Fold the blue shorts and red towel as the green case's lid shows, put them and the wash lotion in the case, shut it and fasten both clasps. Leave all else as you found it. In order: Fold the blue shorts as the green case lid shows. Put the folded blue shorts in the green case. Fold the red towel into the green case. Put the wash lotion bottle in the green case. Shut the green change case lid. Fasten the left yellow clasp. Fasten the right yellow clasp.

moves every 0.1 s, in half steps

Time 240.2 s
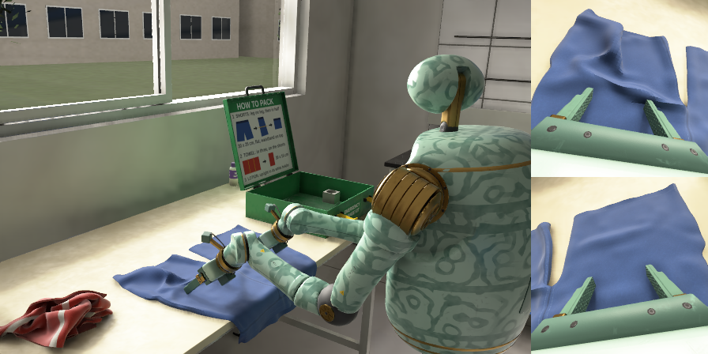C516 R494672627443570542559500581089e598641600 L457674573442570541558500581090e543647503

R482502512 L485504510
R482502512 L485504510
R484502512 L485504510
R484502512 L483504510
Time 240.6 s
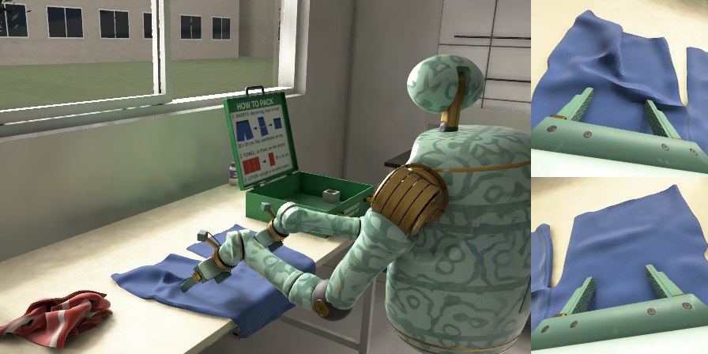C516 R491672629443570542559500581089e595639601 L455674575442570541558500581090e540645505

R482502512 L483504510
R482502512 L484504512
R482502512 L484504512
R485502510 L485504510
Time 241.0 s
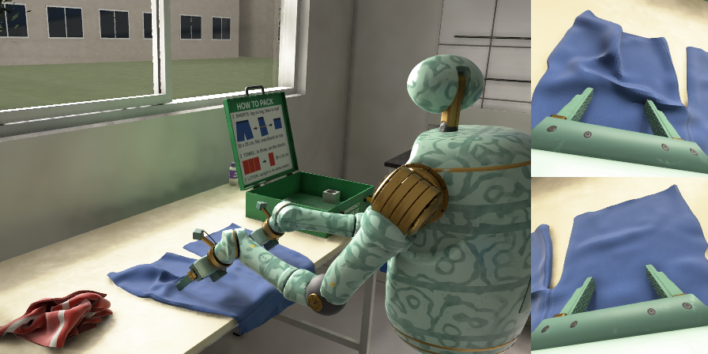C516 R487672631443570542559500581089e591636602 L451674578442570541558500581090e537643507

R485502510 L485504510
R482502512 L485504510
R482502512 L483504510
R482502512 L483504510
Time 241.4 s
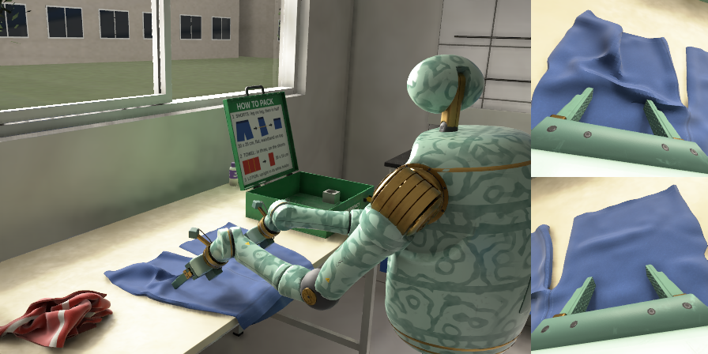C516 R484672634443570542559500581089e588633602 L448674580442570541558500581090e534640509

R485502510 L485504510
R489502507
L496504501
hold
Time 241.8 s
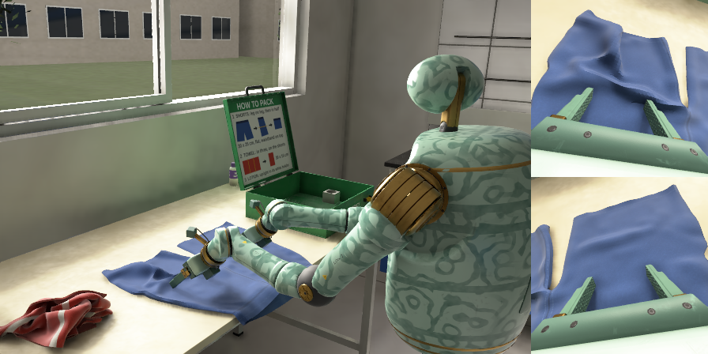C516 R482672635443570542559500581089e586631602 L447674581442570541558500581090e532639510

hold
R502484500 L500488498
R504466499500498500500 L502468496
R515448494500498498500 L507448489498500498500
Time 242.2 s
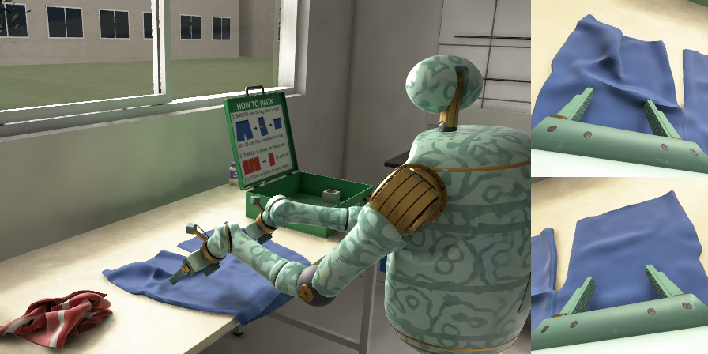C516 R483669635443571542559500581089e587631603 L447671581442571541558500581090e532639510

R528440485499496496504 L515436480498502498503
R539442479499496494500 L524438469494504497500
R547448476497494492500 L529446457491508495500
R556454471497494490500 L533452448489508495500
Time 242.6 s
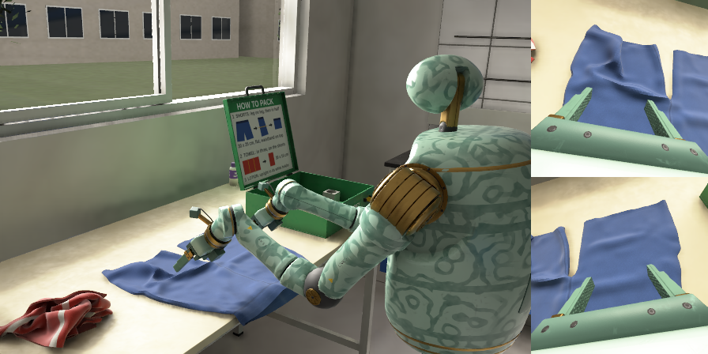C516 R492656630445574538555498583093e591635602 L452657573446574540562502579093e536641510

R560456469497494488504e520520488 L535456444489508495504
R560458467497494488500e516518486 L537458442487508494500
R560458469497494488500 L536458440487510494503e512504499
R560458467497494488500 L536458440487510494500e504504497
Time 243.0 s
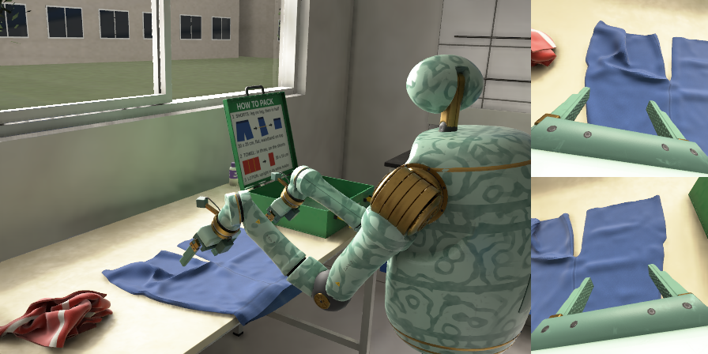C516 R505647623449579534551496586097e595640599 L460648561451579537567506574100e540642511

R562458467498494486505 L536458440487508494500e499502496
R563458465498494486500 L538458440489508493500e501498504
R556460469497494488500 L535460444489508495500e501496508
R537476480e497500494 L522476464492506497500e499496508
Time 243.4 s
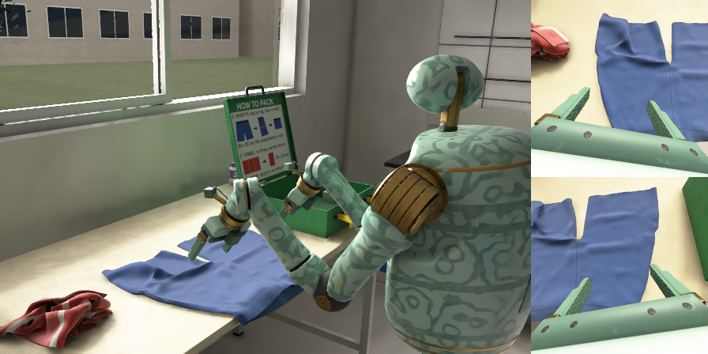C516 R517639616454583530546493589102e595642589 L467639549456583534572510569100e540643510

Re512492552 L506492487496502498503e498496504
R502500502e518482583 Le496496501
Re519474589
Re519464593
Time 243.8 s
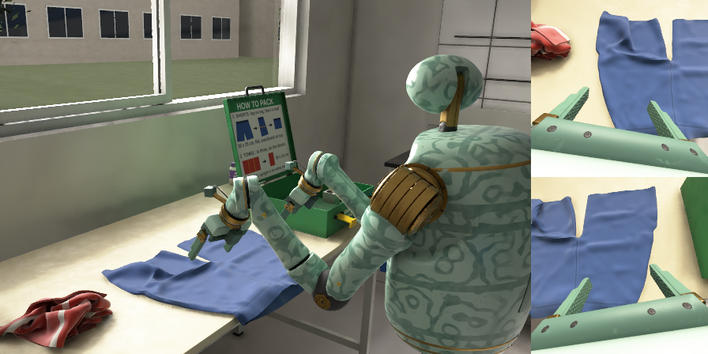C516 R517638616455584531546492588102e598639604 L467639548457584533572509569103e540642511

Re517454595 L502498498
Re515444592
Re514436586
Re510428580
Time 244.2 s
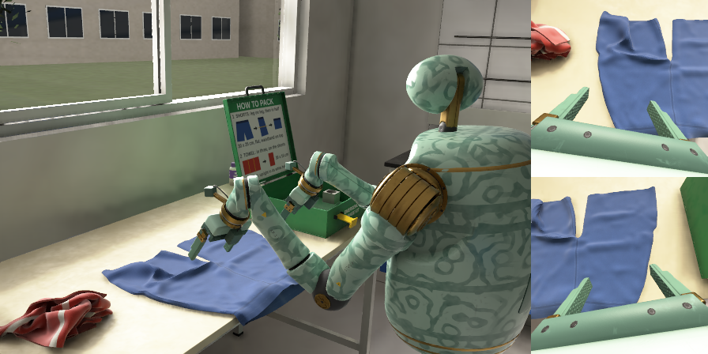C516 R517638616455583531546492588102e601628622 L467639548457584533572509569103e540642511

R502500498e507422571
R517490492499498496503e507430557 L510490487496502500500
R541474481497496492500e509440543 L522472464492506497500
R545470479497494492500e509458529 L527468459493506495500e512482534
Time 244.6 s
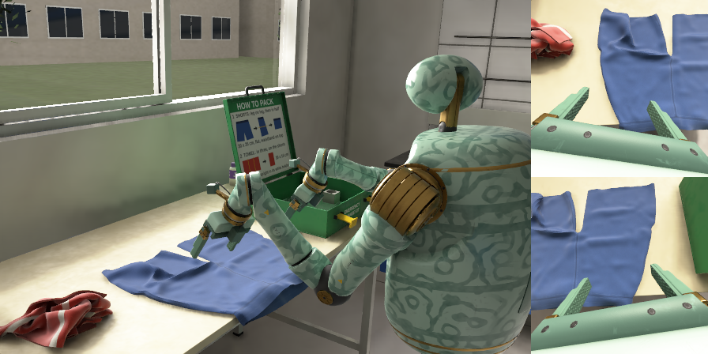C516 R522635614457585530544491589105e603614635 L470636544459585532574511566103e542641514

R526484487 L517482476e490498497
L503496492498500500500e474512463
R498500500 Le466516449
R500498500 L500500500e460512445
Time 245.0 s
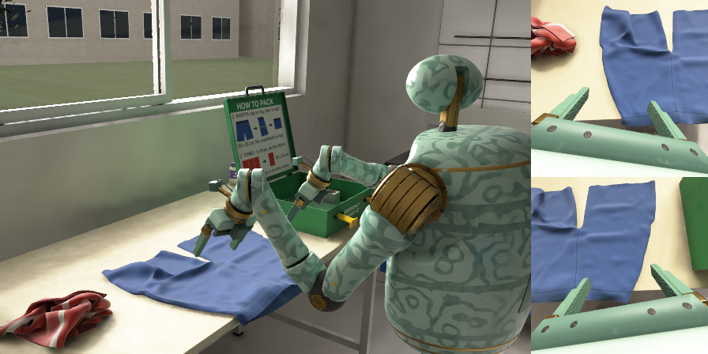C516 R524634613458586529543491590105e604612636 L471634542459586531574511566103e537642509

Le457510438
Le454504432
Le447498425
Le442490418
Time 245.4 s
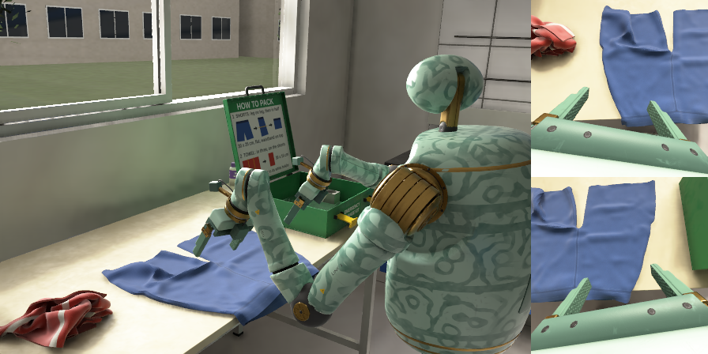C516 R524634613458586529543491590105e604612636 L471634542459586530574512566103e528643495

Le438478416
Le436468416
Le438460418
L502500500e441452424
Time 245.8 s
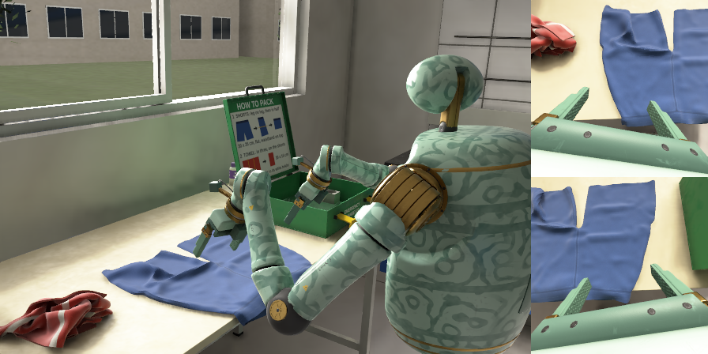C516 R524634613458586529543491590105e604612636 L471635542459586530574512566103e514637478

Le444444431
Le449438437
R502498498 L502496498500502498504e454434444
R522486489499498496500 L513484479496506498500e464440449
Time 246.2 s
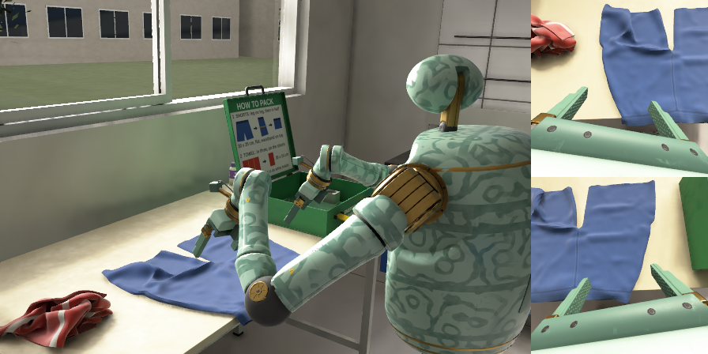C516 R525634613458586529543491590105e604612636 L472634541460587530574512566107e504624465

R545468475497496492504 L527466457493508495500e472446448
R560458469497494490500 L537456444491510495500
R562456467497494488500 L537454442491510495503
R554464474497494488500 L530462451491508495500
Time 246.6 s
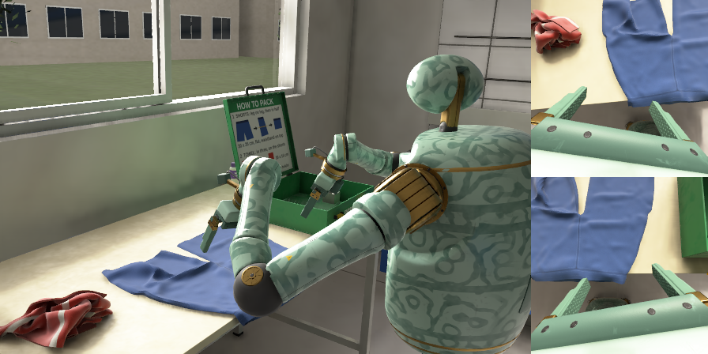C516 R536625606463589526539490592109e605602641 L479626530464590526579514560110e499613453

R539474481499496490500 L523472462493506495500
R524486489499498494500 L513484479
L507492493
R502498500
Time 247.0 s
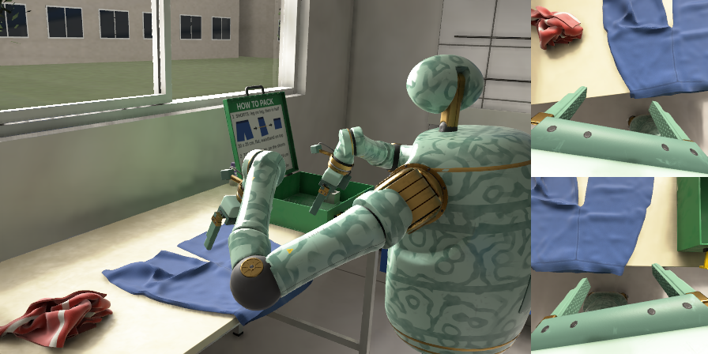C516 R541623605466591524537489592109e605596643 L481623526466591525580514558110e498607449

R500498500
hold
B500504500
B499513500
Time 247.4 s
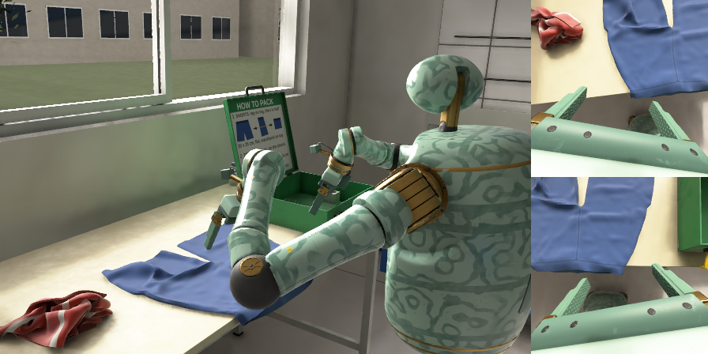C516 R540623604466591524537489592109e604595643 L481623526466591525580514558110e497607448

B498523500
B497533500
B497541500
B496546500
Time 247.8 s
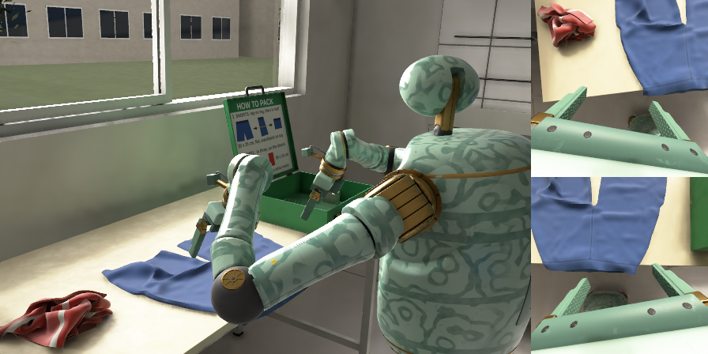C516 R532623591466591524537489592109e598596631 L473623512466591525580514558110e490607437

B496549500
B496550500
B496548500
B497543500
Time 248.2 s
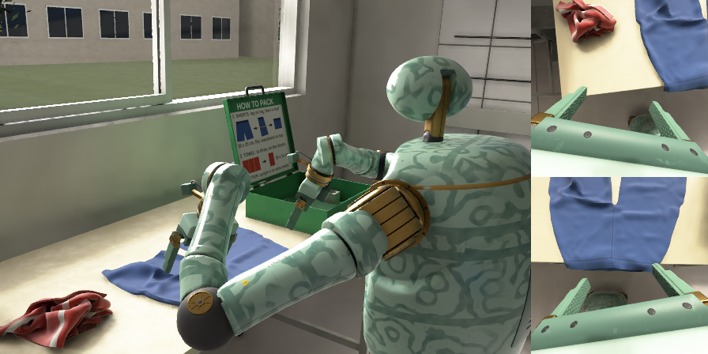C516 R521623573466591524537489592109e587596614 L462623494466591525580514558110e480607419

B497536499
B498527499
B499517500
hold
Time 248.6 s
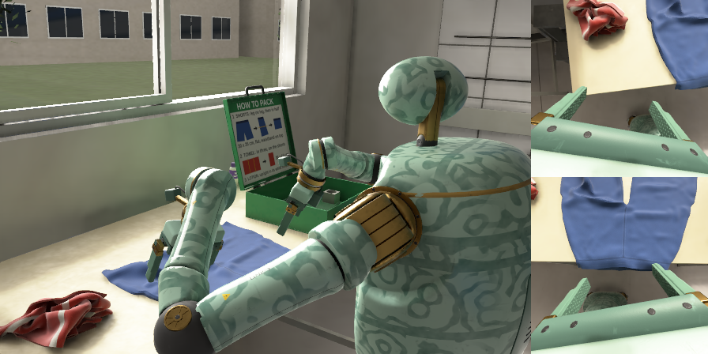C516 R517623564466591525537489592109e581595603 L457623486466591525580513558110e474607409

hold
hold
hold
hold
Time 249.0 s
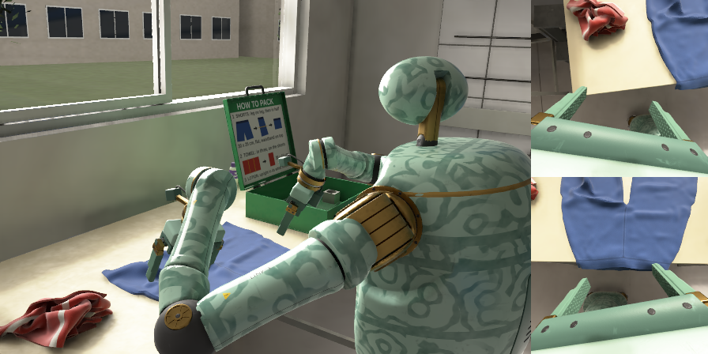C516 R517623564466591524537489592109e581596603 L457623486466591525580514558110e473607409

hold
R502502498498500500500
R503506490494498499500
R502514480490498497500
